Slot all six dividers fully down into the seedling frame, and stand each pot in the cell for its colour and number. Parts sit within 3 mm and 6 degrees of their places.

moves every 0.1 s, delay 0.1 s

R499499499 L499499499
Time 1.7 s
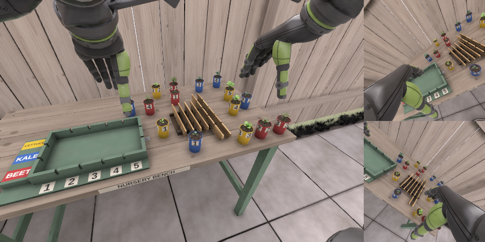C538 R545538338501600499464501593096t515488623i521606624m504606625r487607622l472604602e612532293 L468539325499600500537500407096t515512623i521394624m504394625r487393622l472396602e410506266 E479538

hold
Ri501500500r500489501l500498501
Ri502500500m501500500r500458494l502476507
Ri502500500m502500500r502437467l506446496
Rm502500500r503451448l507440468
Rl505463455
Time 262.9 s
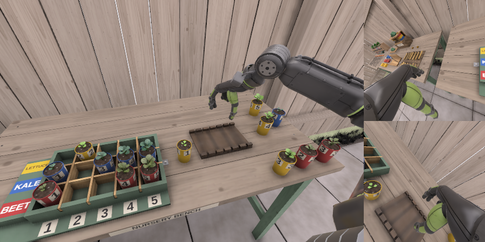C538 R538579369500600500440500580068t515505624i524588626m506588625r490540566l478539560e609549304 L360560255500600500586500450096t515512623i521394624m504394625r487393622l472396602e374552178 E475538

R550499519500504500500
R550499520500505499500
R549499520501505499500
R549500519500505500500
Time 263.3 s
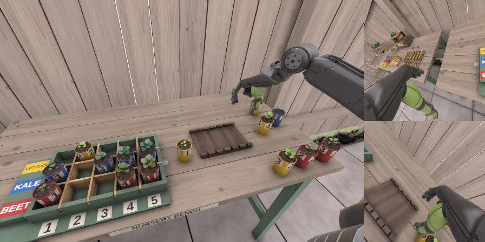C538 R557579377500600500445500583068t515505624i524588626m506588625r490540566l478539560e613551298 L360560255500600500586500450096t515512623i521394624m504394625r487393622l472396602e374552178 E475538

R550500519500504500500
R550499519501504500500
R549499519501505499500
R548500519500505499500
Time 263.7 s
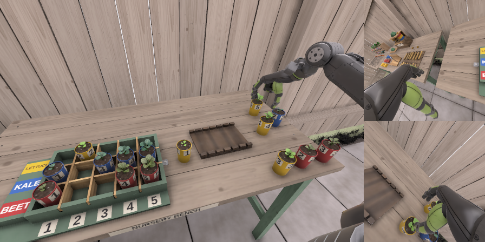C538 R582579386499600500451500587068t515505624i524588626m506588625r490540566l478539560e614551297 L360560255500600500586500450096t515512623i521394624m504394625r487393622l472396602e374552178 E475538

R544501518500504500500e493494510 Le500501500
R538503515
R526505511501502499500
R514510506
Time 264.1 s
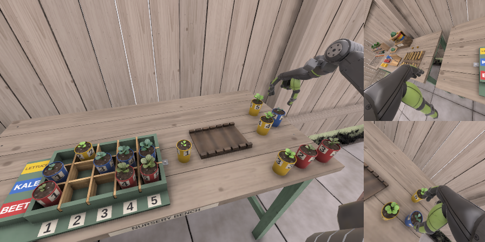C538 R599579392499600500456500590068t515505624i524588626m506588625r490540566l478539560e611549301 L360560255500600500586500450096t515512623i521394624m504394625r487393622l472396602e374552178 E475538

R506506502
hold
hold
R499499500
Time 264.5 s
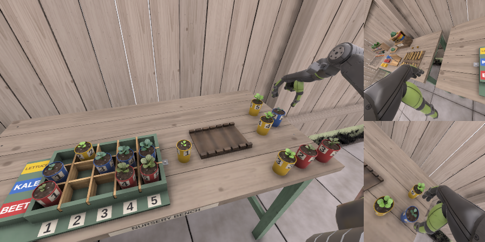C538 R605583395500600500457500590068t515505624i524588626m506588625r490540566l478539560e611550302 L360560255500600500586500450096t515512623i521394624m504394625r487393622l472396602e374552178 E475538

R499500500
R499506497
R499512495
R499520495
